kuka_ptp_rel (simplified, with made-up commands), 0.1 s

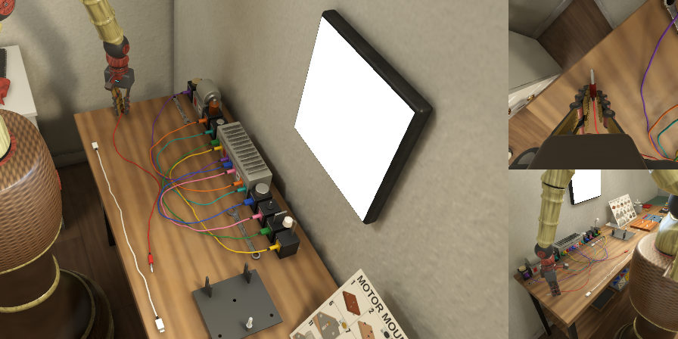R joints -38 43 31 85 0 21 -15, 481 356 43, 0 0 -100, 81 -59 0, 12. Torso joints 397. Base. Camera 199 -1050 1290, 37 57 -73, 90 -42 12

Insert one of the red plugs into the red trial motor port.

PTP_REL {A1 1.42, A2 0.15, A3 -1.18, A4 -1.28, A5 -0.14, A6 2.20, A7 5.51}
GRIP(0.0)
